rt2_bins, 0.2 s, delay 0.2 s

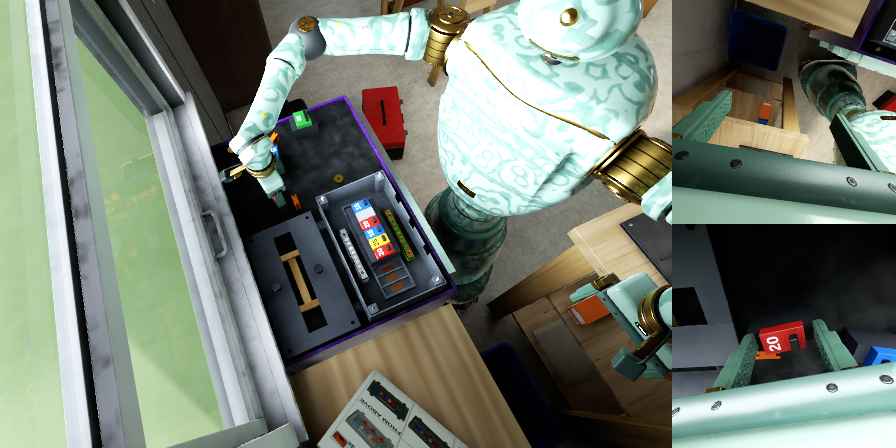R 555 -311 64, 0 1 -100, -13 -99 -1, 62. L 347 368 303, -2 0 -100, -23 -97 0, 110. Base. Camera 676 194 907, -20 -35 -91, -77 63 -8

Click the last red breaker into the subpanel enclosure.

0 128 128 127 129 128 128 178 128 128 128 128 128 128 0 128 128 128
